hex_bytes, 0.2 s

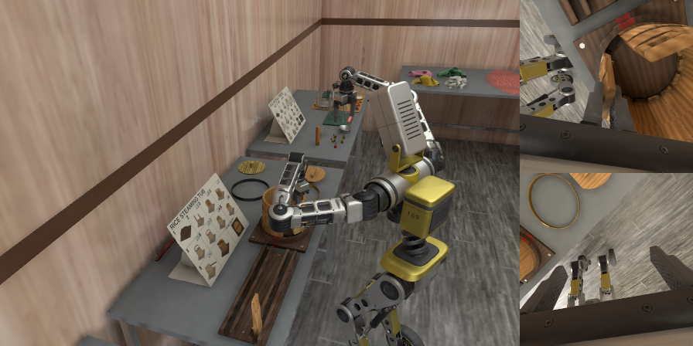R 381 715 1773, 0 100 0, 77 0 64, 110. L 115 929 1351, 0 100 0, -53 0 85, 10. Base. Camera 1117, -2 50 87, 100 4 0

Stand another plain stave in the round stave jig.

8008008008008008000007EC8218387EA81381CFFC800800800
